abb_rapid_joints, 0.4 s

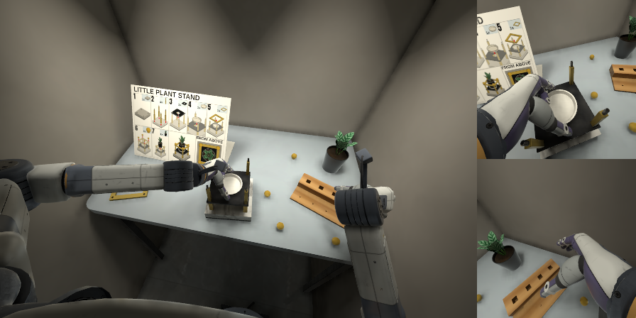R joints 6 13 -17 130 -32 -102 103, 499 -270 993, 64 6 -76, 9 -100 0, 96, tips 15 -12 123, 21 106 124, 4 106 125, -13 107 122, -28 104 102. L joints 58 56 -86 123 24 -51 101, 493 119 935, 5 -46 -88, -99 -11 0, 66, tips 15 9 123, 15 -101 125, 6 -43 74, -10 -40 66, -21 -39 59. Torso joints 771. Base. Camera 127 15 1480, 65 13 -75, 19 -98 0
T_ROB_R: MoveAbsJ [5.8,12.7,-17.0,129.5,-32.2,-101.9,102.8], vmax, fine, tool0;
T_ROB_R: g_MoveTo 96.0;
T_ROB_R: Set_thumb [15.0,-12.1,123.1];
T_ROB_R: Set_index [21.1,105.7,124.2];
T_ROB_R: Set_middle [4.0,106.3,125.3];
T_ROB_R: Set_ring [-12.5,106.7,121.6];
T_ROB_R: Set_little [-28.1,104.4,102.2];
T_ROB_L: MoveAbsJ [57.7,56.1,-86.1,122.7,23.9,-51.2,100.9], vmax, fine, tool0;
T_ROB_L: g_MoveTo 66.2;
T_ROB_L: Set_thumb [14.8,9.0,123.5];
T_ROB_L: Set_index [14.9,-101.3,125.1];
T_ROB_L: Set_middle [6.5,-43.1,74.5];
T_ROB_L: Set_ring [-9.7,-40.3,66.2];
T_ROB_L: Set_little [-21.5,-38.6,59.2];
Set_torso [770.8];
Set_base [0.0,0.0,0.0];

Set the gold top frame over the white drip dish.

T_ROB_R: MoveAbsJ [5.8,12.7,-17.1,129.5,-32.2,-101.9,102.8], vmax, fine, tool0;
T_ROB_R: Set_thumb [14.9,-12.0,123.1];
T_ROB_R: Set_index [21.1,105.6,124.3];
T_ROB_R: Set_ring [-12.6,106.7,121.6];
T_ROB_L: MoveAbsJ [62.2,57.3,-85.5,125.8,29.4,-54.0,99.5], vmax, fine, tool0;
T_ROB_L: g_MoveTo 66.4;
T_ROB_L: Set_thumb [14.7,9.1,123.4];
T_ROB_L: Set_index [15.0,-103.5,124.2];
T_ROB_L: Set_middle [6.5,-43.1,73.7];
T_ROB_L: Set_ring [-9.7,-40.3,66.3];
T_ROB_L: Set_little [-21.2,-38.6,58.9];
Set_base [-0.1,0.0,0.0];
